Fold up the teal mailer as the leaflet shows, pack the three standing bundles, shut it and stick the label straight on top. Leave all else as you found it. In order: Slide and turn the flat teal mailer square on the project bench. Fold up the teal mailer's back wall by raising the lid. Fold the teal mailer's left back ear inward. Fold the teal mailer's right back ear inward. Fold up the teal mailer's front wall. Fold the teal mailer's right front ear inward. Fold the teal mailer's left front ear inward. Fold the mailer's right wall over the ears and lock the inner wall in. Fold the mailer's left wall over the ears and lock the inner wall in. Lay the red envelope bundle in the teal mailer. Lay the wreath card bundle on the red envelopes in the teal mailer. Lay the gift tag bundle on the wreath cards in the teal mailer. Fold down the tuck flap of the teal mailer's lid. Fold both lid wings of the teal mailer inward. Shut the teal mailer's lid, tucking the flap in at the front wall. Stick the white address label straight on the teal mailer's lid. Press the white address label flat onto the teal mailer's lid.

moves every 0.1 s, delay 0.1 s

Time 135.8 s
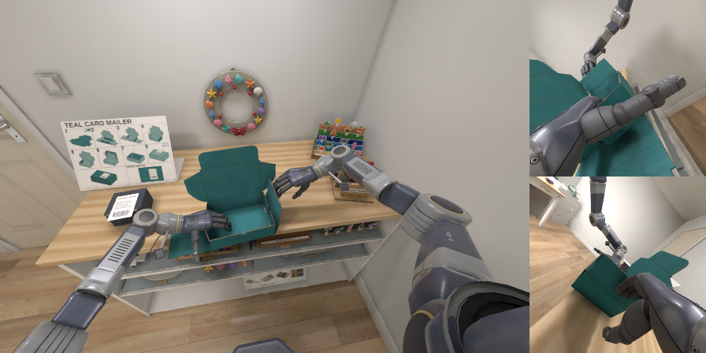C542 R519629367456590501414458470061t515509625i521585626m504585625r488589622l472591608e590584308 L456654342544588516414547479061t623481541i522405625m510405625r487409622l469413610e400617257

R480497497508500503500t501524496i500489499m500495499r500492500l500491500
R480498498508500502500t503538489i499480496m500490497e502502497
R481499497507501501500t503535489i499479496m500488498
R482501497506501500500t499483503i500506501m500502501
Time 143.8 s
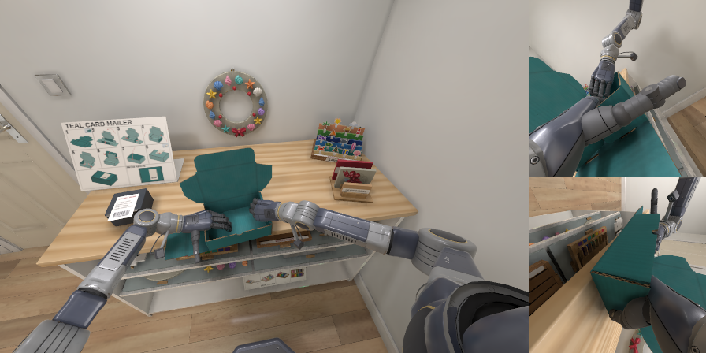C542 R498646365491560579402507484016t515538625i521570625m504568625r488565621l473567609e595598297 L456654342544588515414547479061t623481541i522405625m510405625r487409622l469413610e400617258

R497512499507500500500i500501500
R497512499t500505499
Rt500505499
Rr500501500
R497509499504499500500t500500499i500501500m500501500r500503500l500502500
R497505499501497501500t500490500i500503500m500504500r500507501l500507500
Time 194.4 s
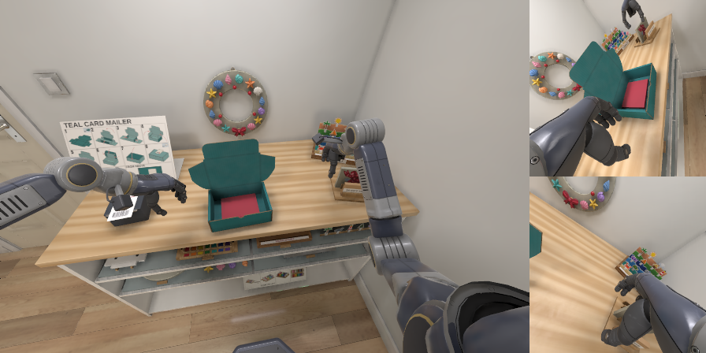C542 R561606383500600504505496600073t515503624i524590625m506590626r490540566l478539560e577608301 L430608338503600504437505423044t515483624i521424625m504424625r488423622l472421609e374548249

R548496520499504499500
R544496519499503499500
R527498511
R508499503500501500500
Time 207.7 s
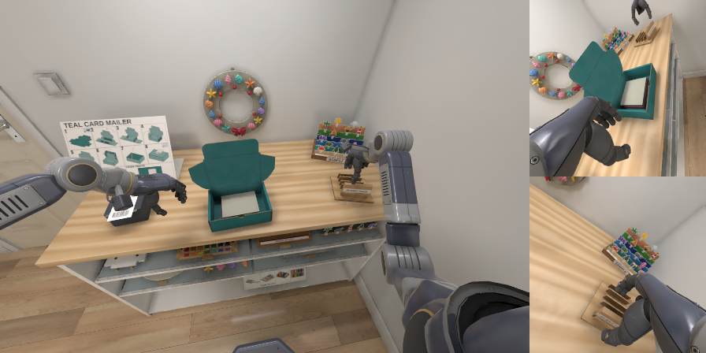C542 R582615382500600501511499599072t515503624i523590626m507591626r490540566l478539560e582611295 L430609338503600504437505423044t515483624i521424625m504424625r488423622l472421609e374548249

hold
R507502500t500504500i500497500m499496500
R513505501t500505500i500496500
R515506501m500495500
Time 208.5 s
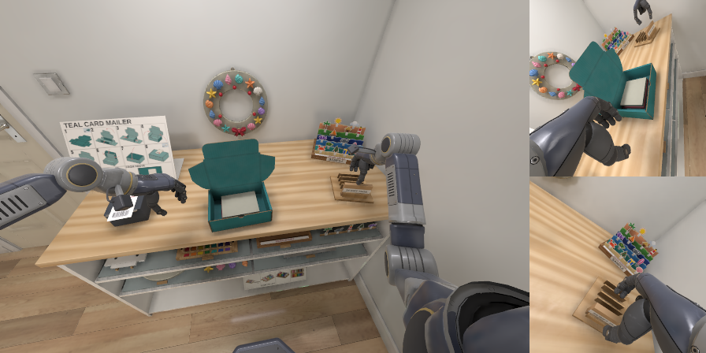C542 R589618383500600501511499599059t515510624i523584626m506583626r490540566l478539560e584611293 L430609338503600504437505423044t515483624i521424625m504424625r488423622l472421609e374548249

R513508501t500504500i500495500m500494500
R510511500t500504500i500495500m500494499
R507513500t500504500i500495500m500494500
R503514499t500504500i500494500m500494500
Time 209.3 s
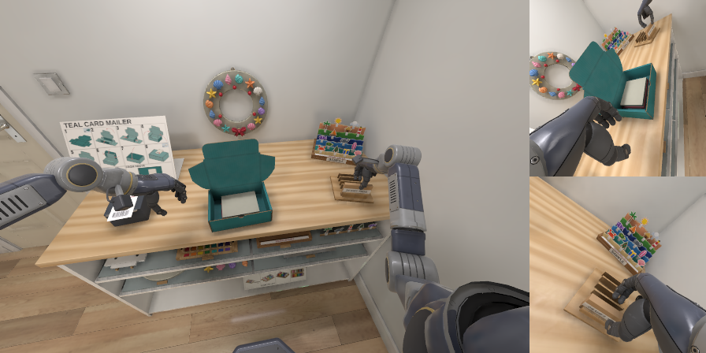C542 R595630384500600501511499599035t515520624i523571626m506568626r490540566l478539560e583615290 L430609338503600504437505423044t515483624i521424625m504424625r488423622l472421609e374548249

R500510499t500505500i500494500m500494500
Rt500505500i500494500m500494500
R500501499t500505500i500494500m500494500
Rt499505500i500494500m500494500
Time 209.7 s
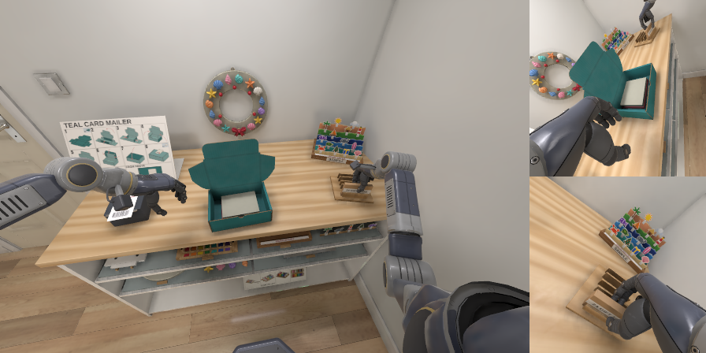C542 R595634384500600501511499599024t516524625i523564626m506562626r490540566l478539560e583616289 L430609338503600504437505423044t515483624i521424625m504424625r488423622l472421609e374548249

Rt499505500i500494500m500494500
Rt500505500i500494500m500494500
Rt500505500i500493499m500499499
Rt500502500m500497499
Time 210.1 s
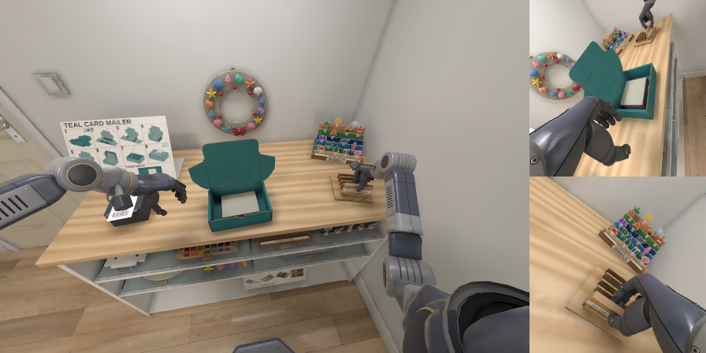C542 R595634384500600501511499599012t515529625i524557626m506556627r490540566l478539560e583616289 L430609338503600504437505423044t515483624i521424625m504424625r488423622l472421609e374548249

Rt501508498i499496498m500495497r500501499l501500499
Rt501515495i498494497m499491496r500500497l501500497
Rt502520493i498492496m499490495
Rr500500497l501500497
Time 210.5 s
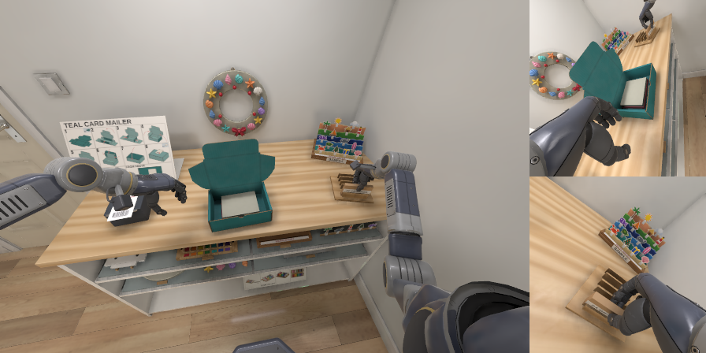C542 R595634384500600501511499599010t515530625i524555625m506555626r490540565l479539559e583616289 L430609338503600504437505423044t515483624i521424625m504424625r488423622l472421609e374548249

Rt502518494r500500497l501501497
hold
Rr500500497l500500498
Rr500501497l500500498
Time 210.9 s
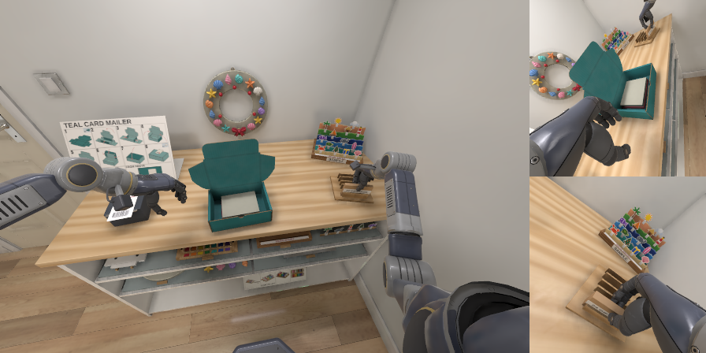C542 R595634384500600501511499599009t515531624i524555625m506555626r490540561l479540555e583616289 L430609338503600504437505423044t515483624i521424625m504424625r488423622l472421609e374548249

R500498499
hold
Rr500501498l500501498
hold
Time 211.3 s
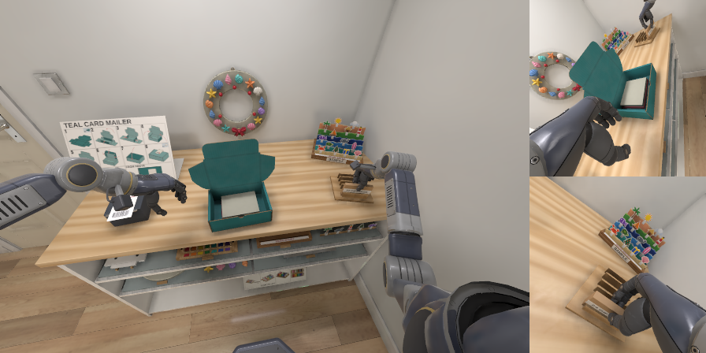C542 R595634384500600501511499599009t515531624i524555625m506555626r490541558l479540552e583616289 L430609338503600504437505423044t515483624i521424625m504424625r488423622l472421609e374548249

hold
R500491498i498492497r500501499l500501499
R500482498e507492505
R500471499
R500463499r499501499
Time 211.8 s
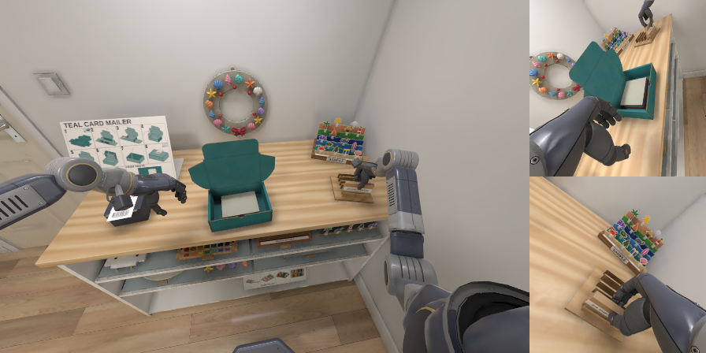C542 R595630384501600501511499599009t515531624i524555625m506555626r490542556l478541551e584615289 L430609338503600504437505423044t515483624i521424625m504424625r488423622l472421609e374548249

R499455499
R498452499
R488456496501499500500
R475464493502498500500
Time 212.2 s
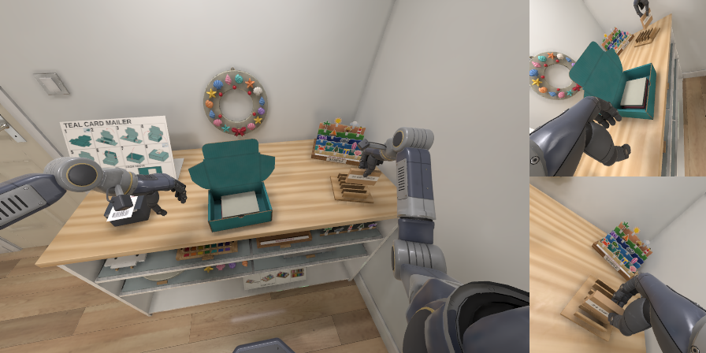C542 R595612384501600501511499599009t515531624i523555625m506555626r490543556l478542551e587606296 L430608338503600504437505423044t515483624i521424625m504424625r488423622l472421609e374548249

R462481491503496500500
R454497489504495501500
R450506489505495501500e486519492
R450508488505495500500
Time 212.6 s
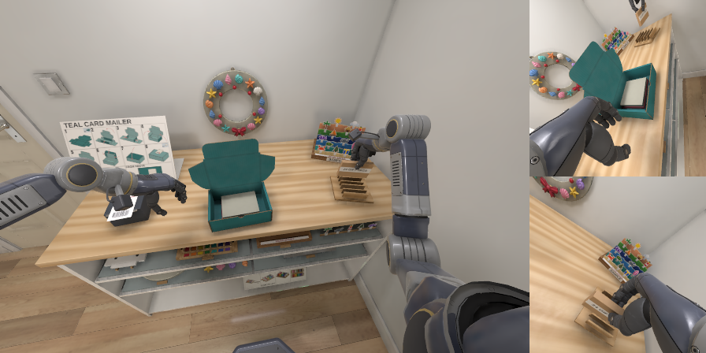C542 R580603381500600506506494600009t515531624i523555625m506555626r490543556l478542551e584608297 L430608338503600504437505423044t515483624i521424625m504424625r488423622l472421609e374548249

R451508488504495500500
R451508489504495501500
R451508489505495501500
R451507489505495501500
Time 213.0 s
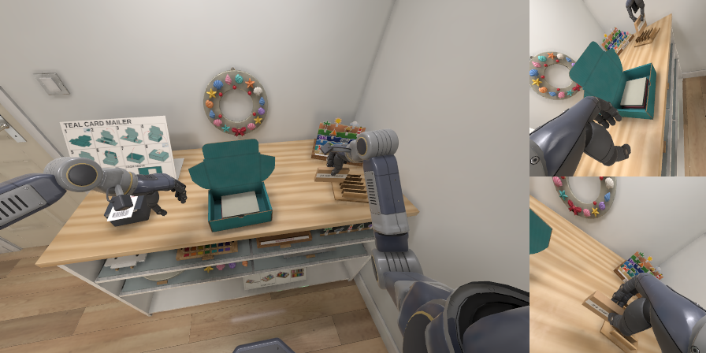C542 R558607377499599513499487599009t515531624i523555625m506555626r490543556l478542551e577615294 L430609338503600504437505423044t515483624i521424625m504424625r488423622l472421609e374548249

R451507489505496501500
R450506490507496501500
R450506491508496501500e486510492
R451505492508496501500
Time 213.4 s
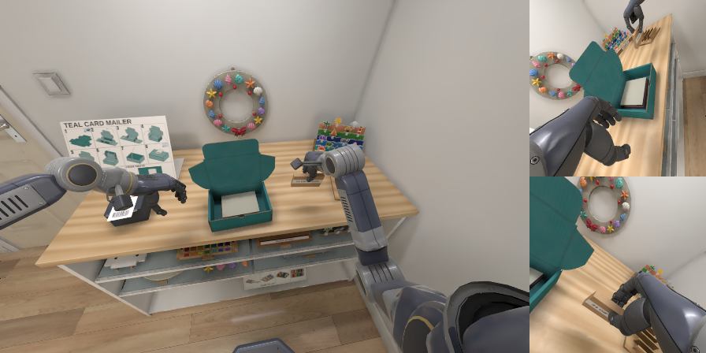C542 R533610372497597523492476597009t515531624i523555625m506555626r490543556l478542551e567623289 L430609338503600504437505423044t515483624i521424625m504424625r488423622l472421609e374548249

R451505492509497501500
R450505493510497501500
R450505493511497501500
R450505493511497502500
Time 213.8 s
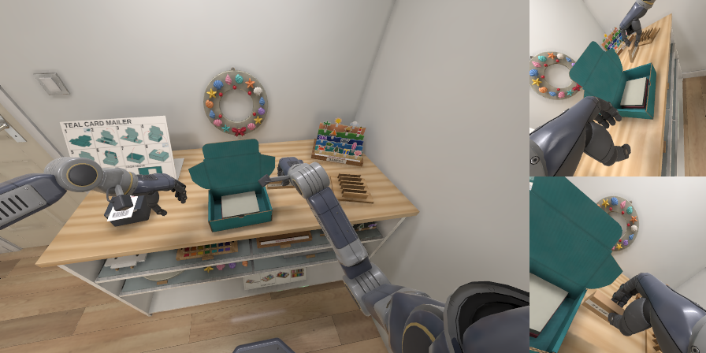C542 R510613370494593537487463592009t515531624i523555625m506555626r490543556l478542551e560626286 L430609338503600504437505423044t515483624i521424625m504424625r488423622l472421609e374548249

R451504494510497502500e487503498
R451504494510497502500e487500502
R452506494511497502500e486501501
R455509494511497502500
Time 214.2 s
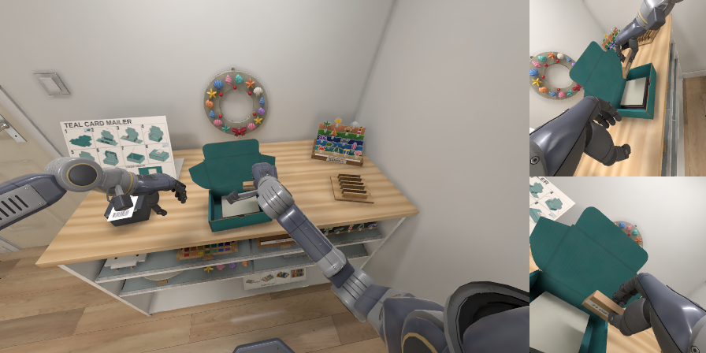C542 R491614368490587549485450585009t515531624i523555625m506555626r490543556l478542551e555627286 L430609338503600504437505423044t515483624i521424625m504424625r488423622l472421609e374548249

R467518496511498502500
R481527497512499502500
R493530498512499502500
R499529499510499502500
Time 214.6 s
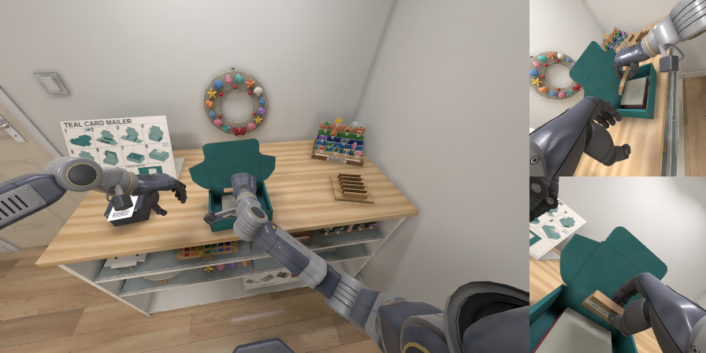C542 R475622367487577563484436575009t515531624i523555625m506555626r490543556l478542551e552630281 L431609338503600504437505423044t515483624i521424625m504424625r488423622l472421609e375548249

R502522501508500502500
R501514501506500502500
R501507500t500517494m500491496
R501502499501500500500
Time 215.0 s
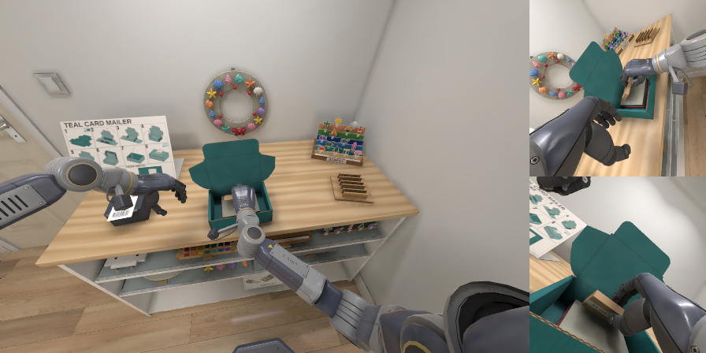C542 R474632368484568572485427566009t515531624i523555625m506555626r490543556l478542551e553633273 L430609338503600504437505423044t515483624i521424625m504424625r488423622l472421609e374548250

hold
hold
hold
hold
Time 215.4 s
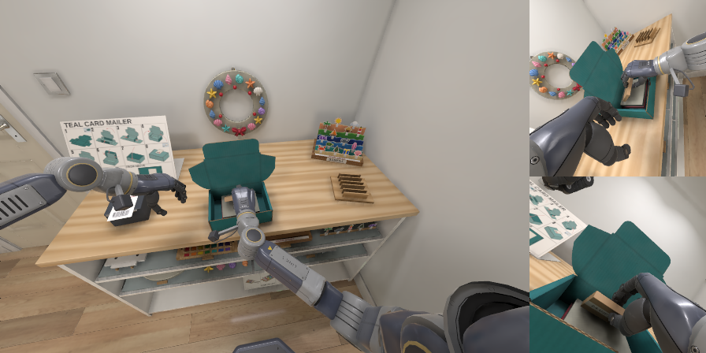C542 R474632368484568572485426566009t514531624i523555625m507555626r490543556l478542551e553633273 L430609338503600504437505423044t515483624i521424625m504424625r488423622l472421609e374548250

R502499500
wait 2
R502499499
hold
Rt501513496i499494498m499492496
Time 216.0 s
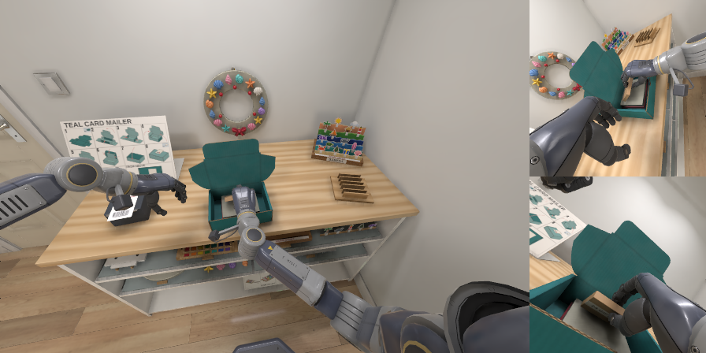C542 R475632368484568572485426566009t514531624i523555625m507555626r490543556l478542551e553633273 L430609338503600504437505423044t515483624i521424625m504424625r488423622l472421609e374548249

R500499500498500500500t500504499i500498499m499497499
R500500501496500499500t500499500i500501500m500501500
R501499501492500498500t500498500i500502500m500502500
R501499501488500498500t500497500i500504500m500504500
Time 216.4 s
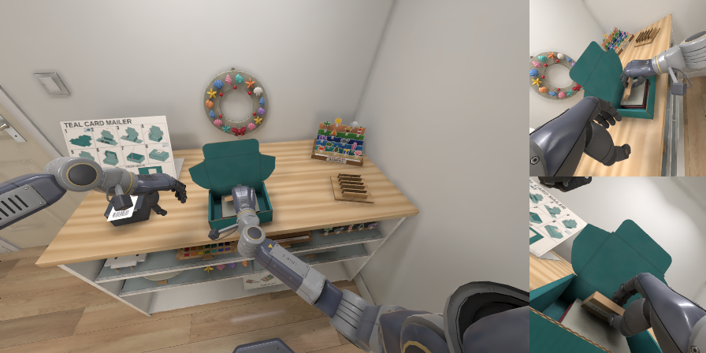C542 R474632369485570570485428568011t514530624i524556625m507556626r490543556l478542551e552633274 L430609338503600504437505423044t515483624i521424625m504424625r488423622l472421609e374548250

R500500502487500497500t500497500i500505500m500504500
R500500503487500497500t500489500i500514500m500515499r500499504l500499504
R500501503487500497500t501483500i500521500m500522499l500499503
R500502503487500497500t501477500i500526500m499526499r500498507l501498506e496488522
